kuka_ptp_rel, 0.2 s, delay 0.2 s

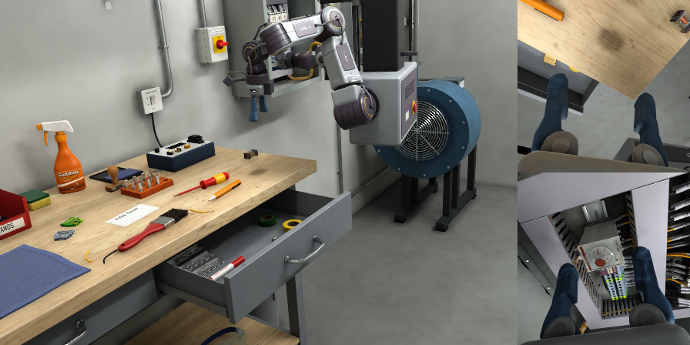R joints 131 67 54 92 12 32 18, 582 -423 399, 98 -22 -1, 1 0 100, 59. L joints 163 -18 -65 112 -73 -58 -169, 289 331 350, 11 -8 -99, 10 -99 9, 72. Torso joints 405. Base. Camera -362 1609 666, 44 -84 -33, -90 -43 -9

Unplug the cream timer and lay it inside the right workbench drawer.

R: PTP_REL {A1 -1.07, A2 -1.62, A3 -0.07, A4 -2.81, A5 -0.63, A6 -1.26, A7 0.55}
